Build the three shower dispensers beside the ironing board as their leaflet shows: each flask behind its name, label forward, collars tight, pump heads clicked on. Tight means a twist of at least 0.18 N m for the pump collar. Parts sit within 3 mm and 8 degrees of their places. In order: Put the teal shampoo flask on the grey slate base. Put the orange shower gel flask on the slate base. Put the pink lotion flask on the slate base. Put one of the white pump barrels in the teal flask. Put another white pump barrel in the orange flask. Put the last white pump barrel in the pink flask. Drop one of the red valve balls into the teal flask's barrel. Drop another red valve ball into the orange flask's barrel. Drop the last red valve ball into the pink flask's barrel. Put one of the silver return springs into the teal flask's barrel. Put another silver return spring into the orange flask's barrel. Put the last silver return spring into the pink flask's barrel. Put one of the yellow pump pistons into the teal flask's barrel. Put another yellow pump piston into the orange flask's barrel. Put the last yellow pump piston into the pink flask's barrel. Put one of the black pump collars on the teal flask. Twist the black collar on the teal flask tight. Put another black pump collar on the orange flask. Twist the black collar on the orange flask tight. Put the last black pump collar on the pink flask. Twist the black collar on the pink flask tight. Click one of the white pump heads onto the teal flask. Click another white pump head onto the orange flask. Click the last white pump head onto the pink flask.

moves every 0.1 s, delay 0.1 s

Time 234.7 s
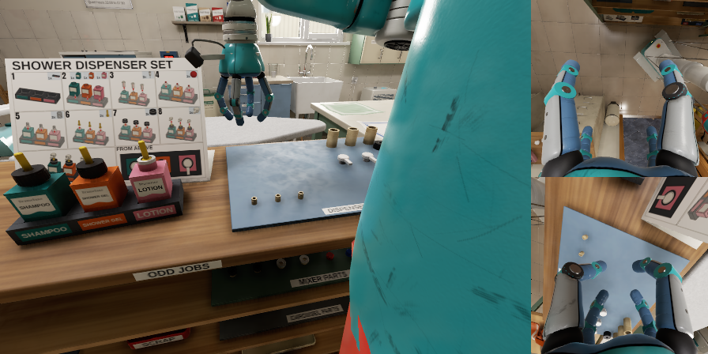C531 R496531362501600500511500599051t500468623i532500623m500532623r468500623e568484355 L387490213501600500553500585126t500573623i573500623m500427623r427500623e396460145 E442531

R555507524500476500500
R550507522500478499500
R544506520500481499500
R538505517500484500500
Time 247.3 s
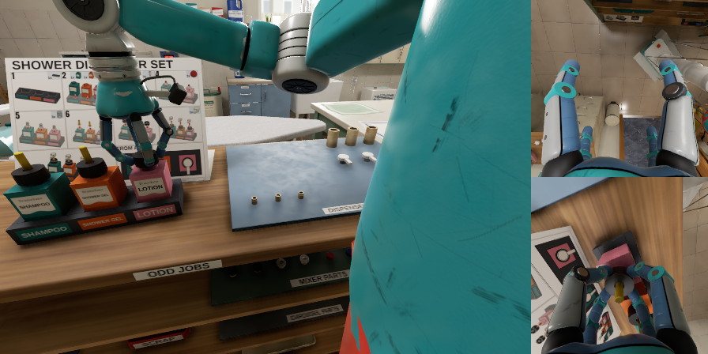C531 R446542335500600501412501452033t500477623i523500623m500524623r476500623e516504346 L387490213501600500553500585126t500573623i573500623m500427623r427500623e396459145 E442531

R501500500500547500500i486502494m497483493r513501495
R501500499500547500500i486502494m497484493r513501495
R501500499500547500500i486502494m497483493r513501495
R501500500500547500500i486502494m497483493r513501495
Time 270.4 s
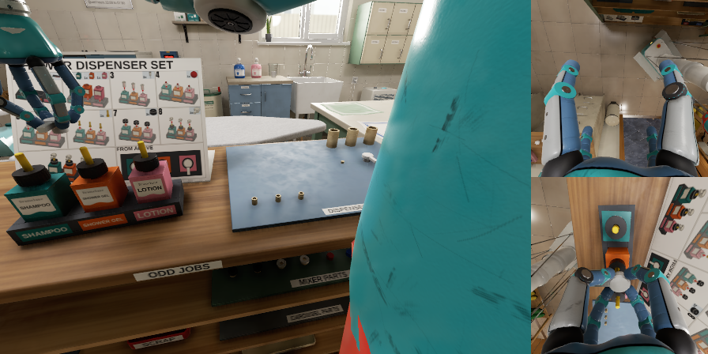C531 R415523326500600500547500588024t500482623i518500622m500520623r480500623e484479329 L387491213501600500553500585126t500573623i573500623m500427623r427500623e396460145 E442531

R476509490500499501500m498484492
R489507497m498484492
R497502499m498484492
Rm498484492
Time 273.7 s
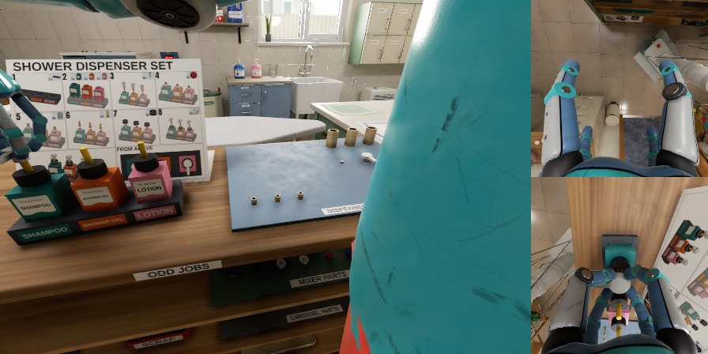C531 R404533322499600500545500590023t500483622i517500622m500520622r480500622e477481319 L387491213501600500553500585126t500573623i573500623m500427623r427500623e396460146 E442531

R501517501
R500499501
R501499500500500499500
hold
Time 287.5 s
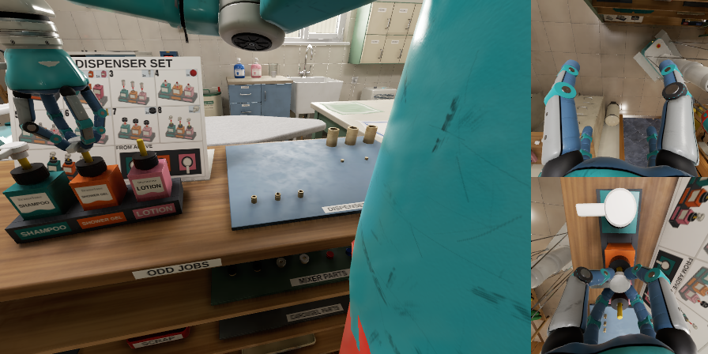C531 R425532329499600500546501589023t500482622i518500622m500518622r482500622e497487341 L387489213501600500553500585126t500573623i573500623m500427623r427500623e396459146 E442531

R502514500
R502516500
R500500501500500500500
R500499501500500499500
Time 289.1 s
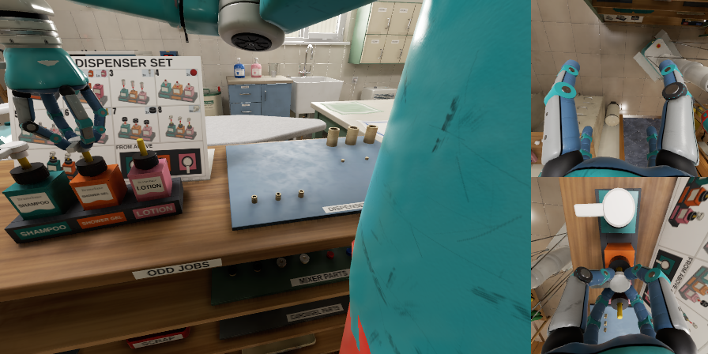C531 R426532329499600500547500588023t500482622i518500622m500518622r482500622e497487341 L387489213501600500553500585126t500573623i573500623m500427623r427500623e396459146 E442531

hold
hold
hold
Rt500516492i477500487m500477487r522500488
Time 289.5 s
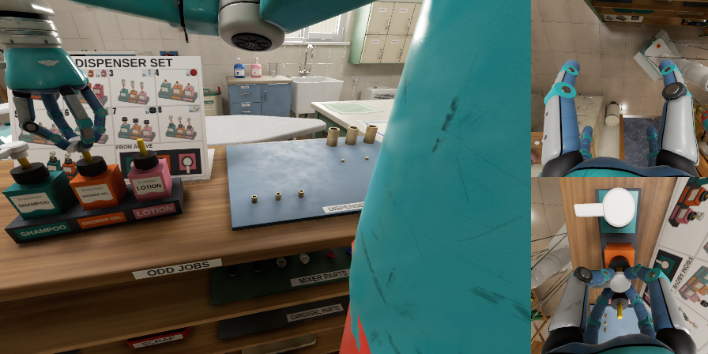C531 R426532329499600500547500588023t500482622i518500622m500518622r482500622e497487341 L387489213501600500553500585126t500573623i573500623m500427623r427500623e396459146 E442531

Rt500505498i492500497m500492497r508500497
Rt500499500i501500500m500501500r499500500
Rt500498500i502500500m500502500r498500500
Rt500497500i503500500m500503500r498500500
Rt500496500i503500500m500503500r497500500
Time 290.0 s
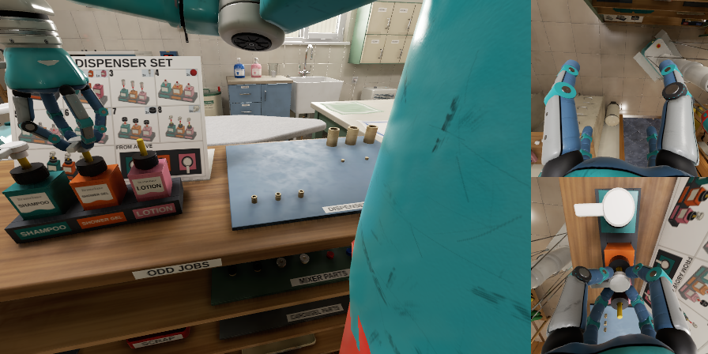C531 R426532329499600500547500588029t500479623i521500623m500521622r479500622e497487341 L387490213501600500553500585126t500573623i573500623m500427623r427500623e396459146 E442531

Rt500494500i507500500m500506500r493500500
Rt500495500r494500500
Rr496500501
Rm500502501r498500501
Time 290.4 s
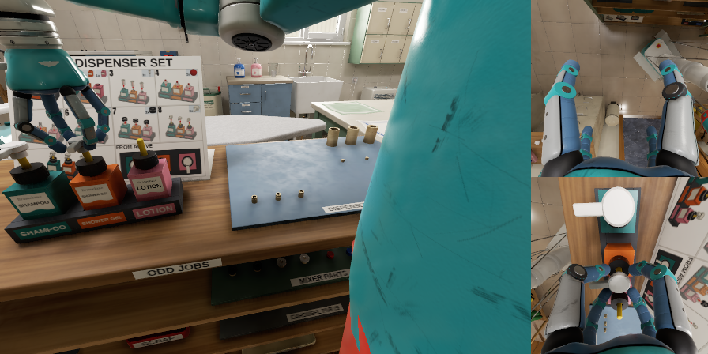C531 R426532329500600500547500588040t500473623i527500623m500527623r473500623e497487340 L387490213501600500553500585126t500573623i573500623m500427623r427500623e396459145 E442531

R501496499t500499501
R503486500
R509476502t500499500
R525475508
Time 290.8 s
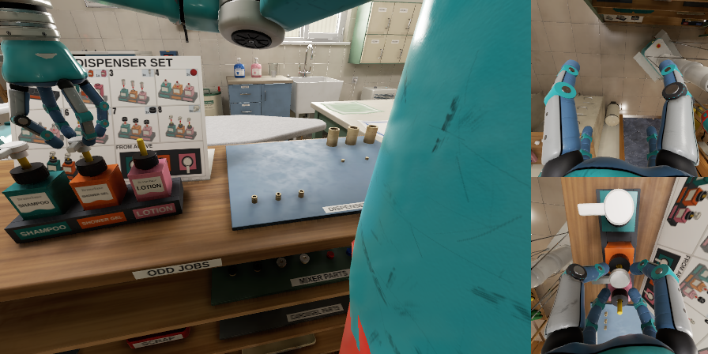C531 R427527329499600500547500588042t500472623i528500623m500528623r472500623e498485342 L387490213501600500553500585126t500573623i573500623m500427623r427500623e396459146 E442531

R541480514e535487526
R553493518499501499500e547490529
R558504520e554498526
R559510520500501500500e560501522
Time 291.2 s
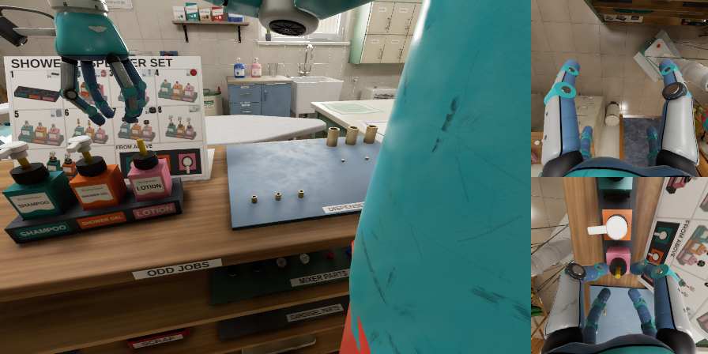C531 R451524337500600500548500588043t500472623i528500623m500528623r472500623e517482353 L387490213501600500553500585126t500573623i573500623m500427623r427500623e396459145 E442531

R559510521500501500500e562500517
R560510520500501499500
R560510520500501499500
R559510520500502500500
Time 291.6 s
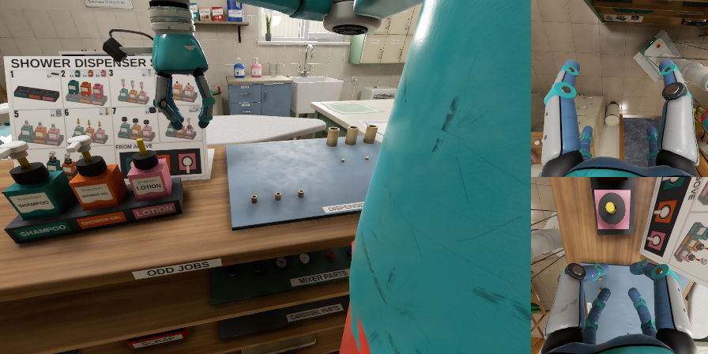C531 R473529345500600500549500587043t500472623i528500623m500528623r472500623e544480359 L387489213501600500553500585126t500573623i573500623m500427623r427500623e396459146 E442531

R559510521
R559510520500501499500
R559510520500501499500
R558510520
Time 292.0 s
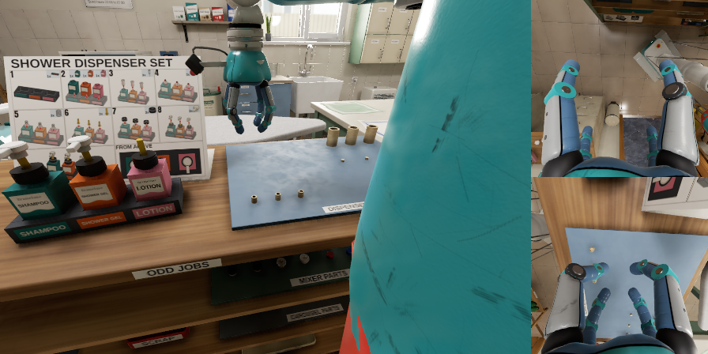C531 R499534354500600500551500586043t500472623i528500623m500528623r472500623e570469355 L387489213501600500553500585126t500573623i573500623m500427623r427500623e396459146 E442531

R558509520499501500500
R559509520499502500500
R559509521
R559509521500501500500
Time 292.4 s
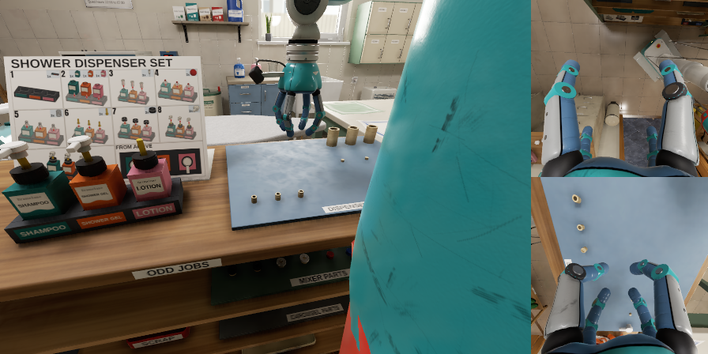C531 R527539365500600499553501585043t500472623i528500623m500528623r472500623e583448345 L387489213501600500553500585126t500573623i573500623m500427623r427500623e396459146 E442531

R559510521500502500500
R559510520e505479485
R558509520500501500500
R558509521500501500500
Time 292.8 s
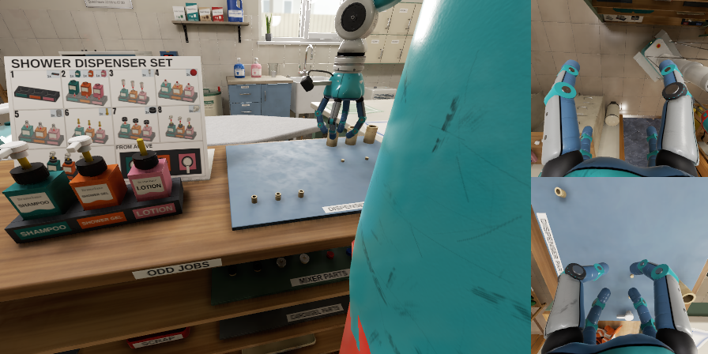C531 R550543373500600499555501583043t500472623i528500623m500528623r472500623e586437338 L387489213501600500553500585126t500573623i573500623m500427623r427500623e396459146 E442531

R559509521
R559509520500501500500
R558509520
R555510519
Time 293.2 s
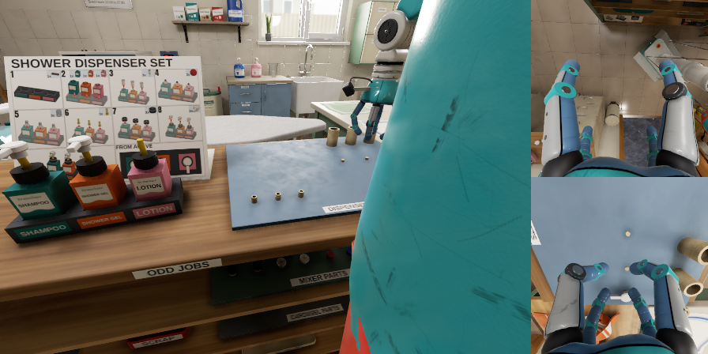C531 R575547382500600499557501582043t500472623i528500623m500528623r472500623e588438337 L387489213501600500553500585126t500573623i573500623m500427623r427500623e396459146 E442531

R549512517
R536514512
R523514507
R511508503
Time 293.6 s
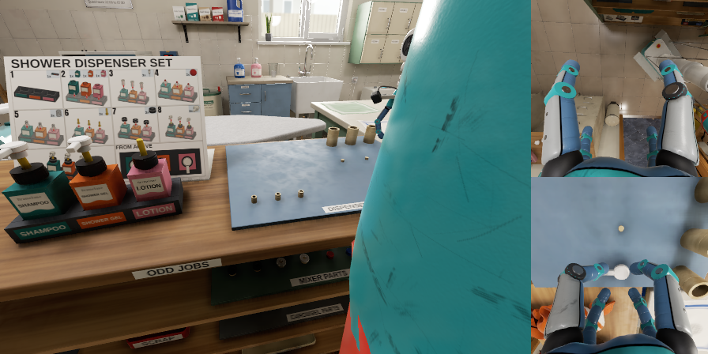C531 R592553387500600499556501583043t500472623i528500623m500528623r472500623e589445340 L387489213501600500553500585126t500573623i573500623m500427623r427500623e396459145 E442531

R503502501
hold
R500499500500501500500
hold
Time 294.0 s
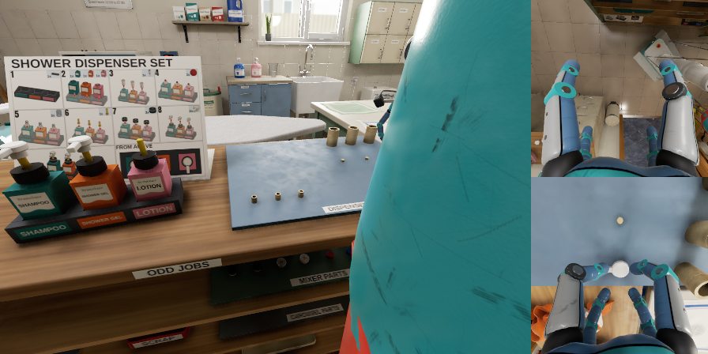C531 R592554388500600499557500582043t500472623i528500623m500528623r472500623e589446341 L387489213501600500553500585126t500573623i573500623m500427623r427500623e396459146 E442531

R500501499
R500508499
R500516500
R500519501
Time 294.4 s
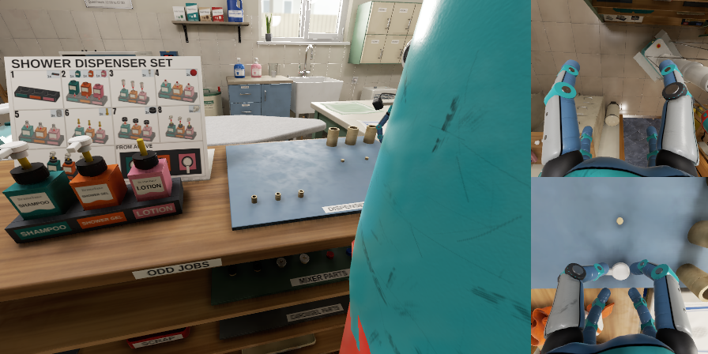C531 R592558388500600499557500582043t500472623i528500623m500528623r472500623e588448342 L387489213501600500553500585126t500573623i573500623m500427623r427500623e396459146 E442531

R500516501
R500508500
hold
hold
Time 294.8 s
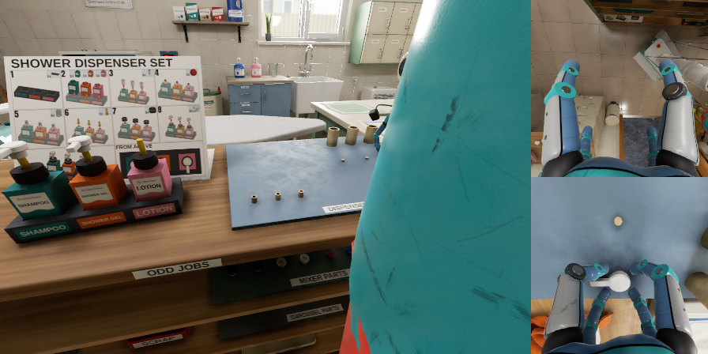C531 R592563388500600499557500582043t500472623i528500623m500528623r472500623e588452344 L387489213501600500553500585126t500573623i573500623m500427623r427500623e396459146 E442531

Rt500504500i497500500m500495500r504500500
Ri496500500m500494500r505500500
Rt500504500r505500500
R501499499t500504500i496500500m500494499r505500500
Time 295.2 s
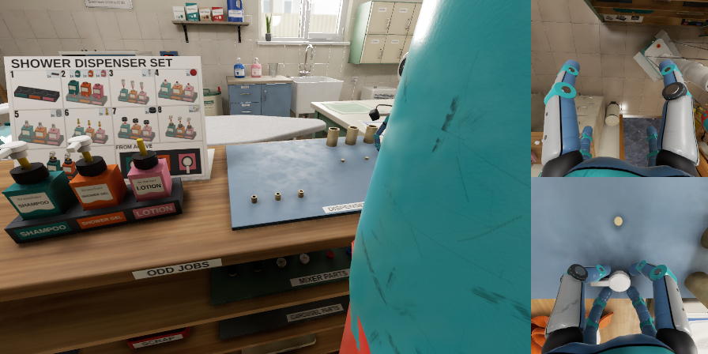C531 R592562388500600499557500582034t500475623i525500623m500523623r476500623e588452344 L387489213501600500553500585126t500573623i573500623m500427623r427500623e396459146 E442531

Rt500504500i496500500m500494499r505500500
Rt500504500i496500500m500495500r505500500
Rt500504500i496500500m500501500r505500500
Rt500499500i496500500m500501500r501500500
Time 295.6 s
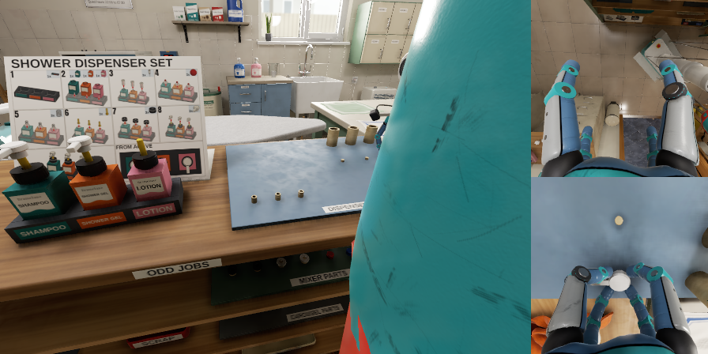C531 R592562388500600499557500582028t500479623i521500623m500520624r480500624e588452344 L387489213501600500553500585126t500573623i573500623m500427623r427500623e396459146 E442531

R500499500t500502499i497500499m500494498r504500498
Rt500507497i491500496m500488495r511500495
Rt500511496i487500494m500484493r516500493
Rt500509496i489500495m500488495r512500494
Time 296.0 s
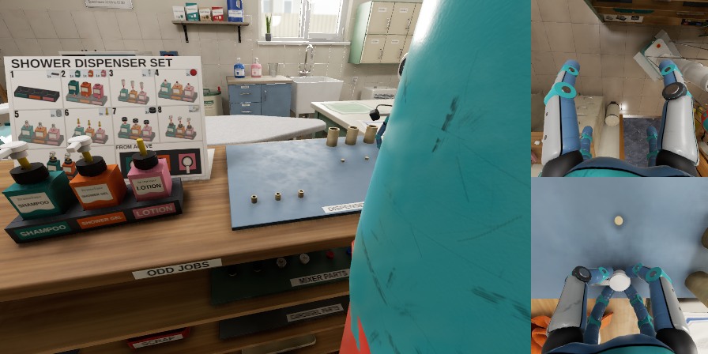C531 R592563388500600499557500582025t500480623i520500623m500518623r482500623e588452344 L387489213501600500553500585126t500573623i573500623m500427623r427500623e396459146 E442531

R500497499r511500495
R497486498
R491474496
R475470490t500509496i488500494m500487494r512500494
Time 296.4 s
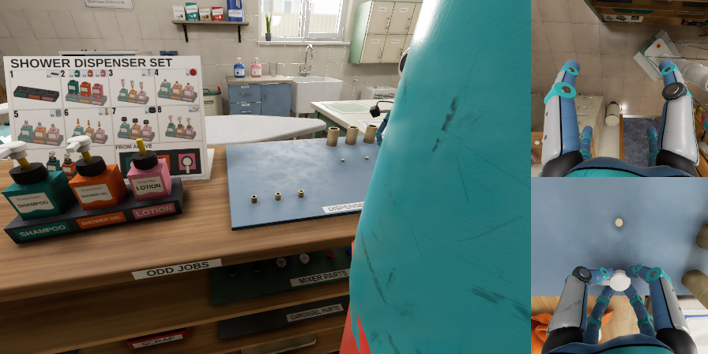C531 R589556387500600500557500582025t500480623i520500623m500518623r482500623e588447341 L387489213501600500553500585126t500573623i573500623m500427623r427500623e396459146 E442531

R459472484r513500494
R448479481500499499500i487499494
R443486479
R440488478500499500500t500510496i487499494m500486494r514499494
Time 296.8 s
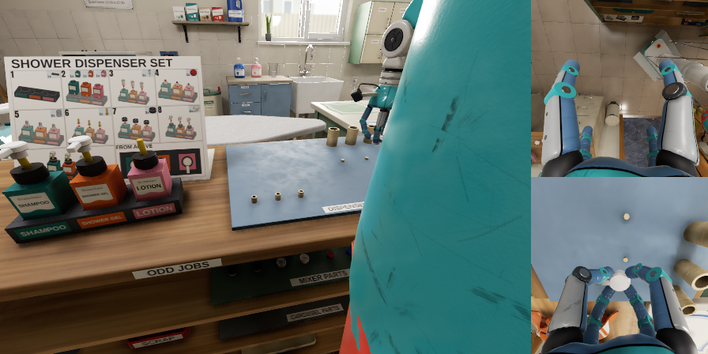C531 R569548379501600500556500583025t500480623i520500622m500518623r482500623e587439338 L387489213501600500553500585126t500573623i573500623m500427623r427500623e396459146 E442531

R440488478500498501500i486499494r514499494
R441487478i486499494r514499494
R441487478500499500500t500510495i486499493m500486493r514499493
R441487478500499500500
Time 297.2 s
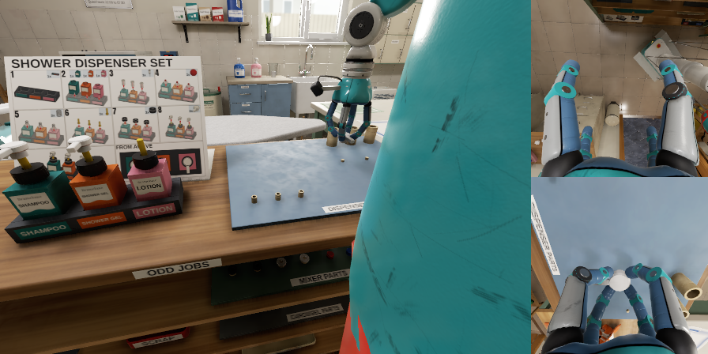C531 R543543370501600500554500584025t500480623i520500622m500518623r482500623e585440339 L387489213501600500553500585126t500573623i573500623m500427623r427500623e396459146 E442531

R441487478500499500500t500511495i485499493m500485493r515499493
R440486478500499501500i485499493r515499493
R440486478500499501500i485499493r515499493
R441486479500498500500i485499493r515499493
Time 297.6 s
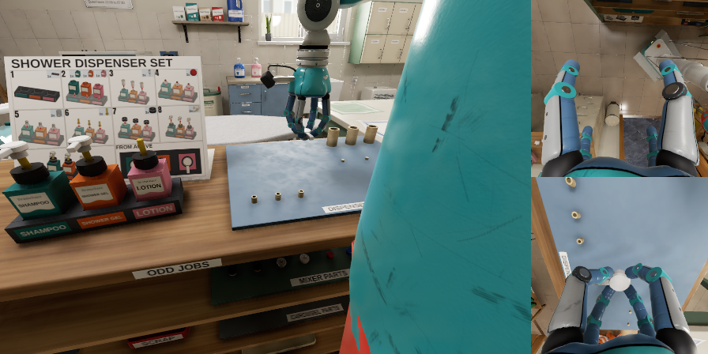C531 R517538360500600500552500585025t500480623i520500622m500518623r482500623e581454348 L387489213501600500553500585126t500573623i573500623m500427623r427500623e396459146 E442531

R441485478i485499493r515499493e463548525
R441485478500499500500i485498493r515498493
R441485478500498501500i485498493r515498493
R441486478i485498493r515498493
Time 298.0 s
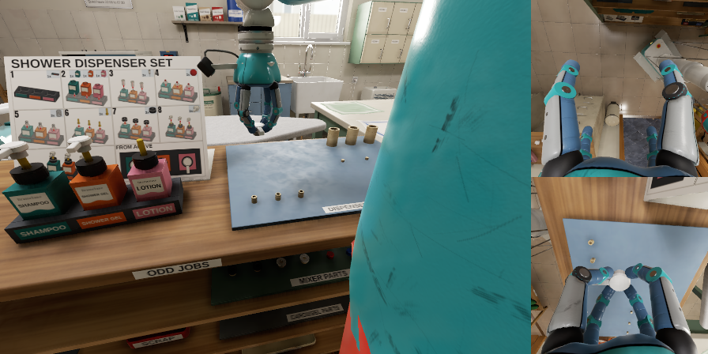C531 R491532351500600500550500587025t500480623i520500622m500518623r482500623e563473357 L387490213501600500553500585126t500573623i573500623m500427623r427500623e396459145 E442531

R441486478500499500500i485498493r515498493
R441485477500499500500i485498493r515498493
R442485477500498500500i485498493m501485493r515498492
R445486479i485498493m501485493r515498492
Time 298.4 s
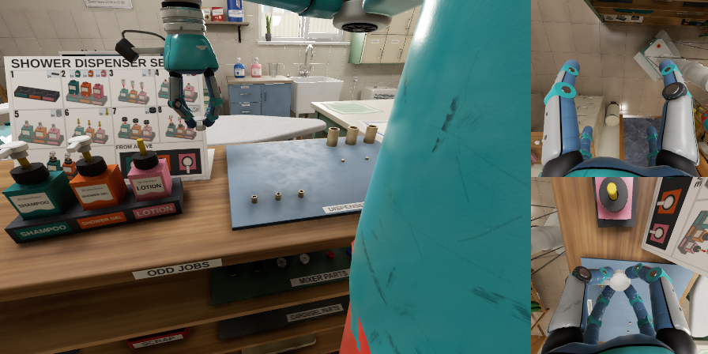C531 R462525340501600500547500588025t500480623i520500622m500518623r482500623e534482358 L387490213501600500553500585126t500573623i573500623m500427623r427500623e396459145 E442531

R450490481i485498493m501485493r515498493
R461498485i485498493m501485493r515498493
R475505490500499501500i485498493m501485493r515498493
R489504495i485498493m501485493r515498493
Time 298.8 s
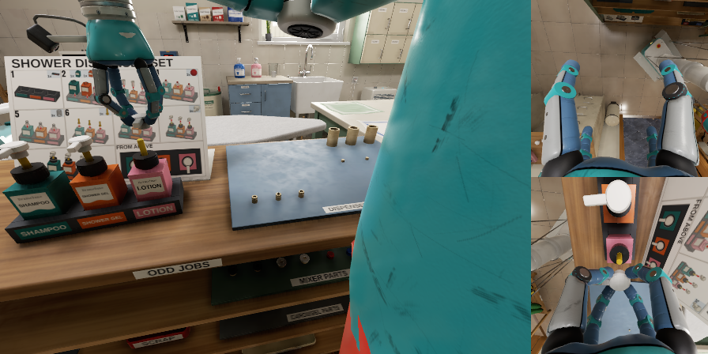C531 R447526335501600500547500588025t500480623i520500622m500518623r482500623e516483353 L387490213501600500553500585126t500573623i573500623m500427623r427500623e396459146 E442531

Ri485497493m501485493r515497493
Ri485497493m501485493r515497493
R501499499i485497493m501485493r515497493
Rt500514494i481497491m501481491r519497491
R501501500t500520489i473497484m501473483r528497483
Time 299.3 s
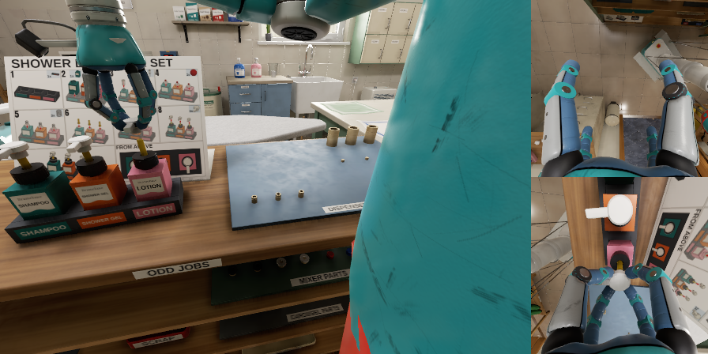C531 R446526335500600500547500588024t500480623i520500622m500518623r482500623e516483352 L387490213501600500553500585126t500573623i573500623m500427623r427500623e396459145 E442531

R501503500500499500500t500522488i471497482m501471482r529497481
R501504500i471497482r529497481
R501504500500499500500i471497481m501472481r528497481
R501504500i471497481m501472481r528497481
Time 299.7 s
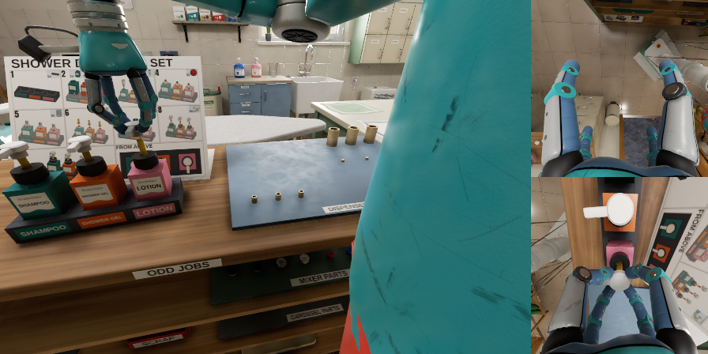C531 R446528335500600500546500589023t500480623i520500622m500517622r483500623e516484352 L387490213501600500553500585126t500573623i573500623m500427623r427500623e396459145 E442531

R501504499t500522487i471497481m501472481r528497481
R501504499i471497482m501472482r528497482
R501503499i471497481m501472482r528497481
R501503500i471497482m501472482r528497482
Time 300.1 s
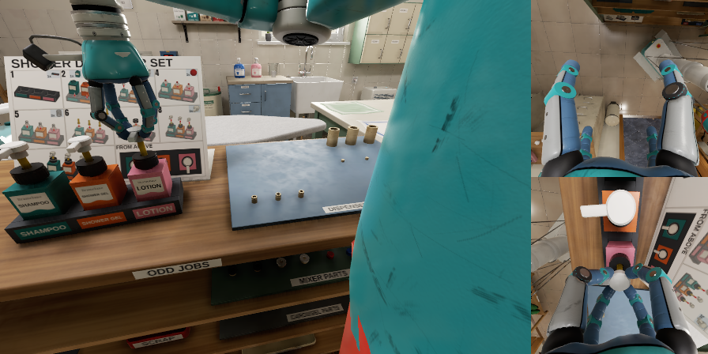C531 R446530335500600500545500589023t500480622i520500622m500517622r483500622e516486352 L387490213501600500553500585126t500573623i573500623m500427623r427500623e396459146 E442531

R501505500t500521488i471497482m501472482r528497482
R500505500i471497482m501472482r528497482
R501504499i471497481m501472482r528497481
R501498499i471497481m501472482r528497481
